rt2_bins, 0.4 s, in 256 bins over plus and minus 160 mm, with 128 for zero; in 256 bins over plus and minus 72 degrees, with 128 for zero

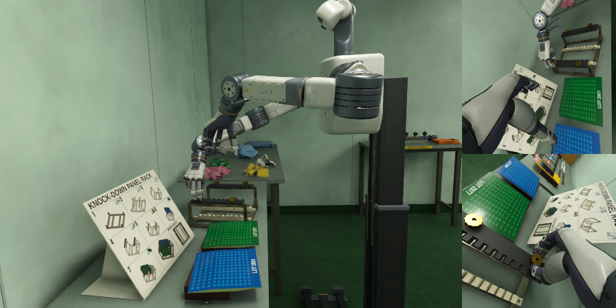R 619 18 953, 0 -1 -100, 12 99 -1, 18, tips 14 32 123, 24 65 125, 6 64 124, -10 40 64, -21 39 57. L 476 294 1174, 0 -1 -100, -64 77 -1, 96, tips 15 12 123, 21 -106 124, 4 -106 125, -13 -107 122, -28 -104 102. Base. Camera 357 1312 1336, 10 -98 -16, -99 -9 -5

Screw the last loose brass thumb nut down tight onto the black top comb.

0 128 128 128 128 128 82 249 128 129 128 127 126 128 128 126 127 128 128 125 128 128 126 128 128 128 128 128 128 0 128 128 128 128 128 128 128 128 128 128 128 128 128 128 128 128 128 128
